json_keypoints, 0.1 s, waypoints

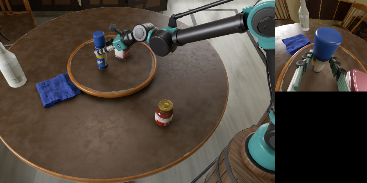R 475 -841 187, 42 -71 -57, -86 -51 0, 51. Camera 923 -49 913, -43 -49 -76, -77 64 2
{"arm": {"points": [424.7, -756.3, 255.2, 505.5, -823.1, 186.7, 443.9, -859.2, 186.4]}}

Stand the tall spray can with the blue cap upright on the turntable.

{"arm": {"points": [423.4, -755.9, 245.2, 500.0, -825.2, 176.8, 446.9, -856.3, 176.6]}}
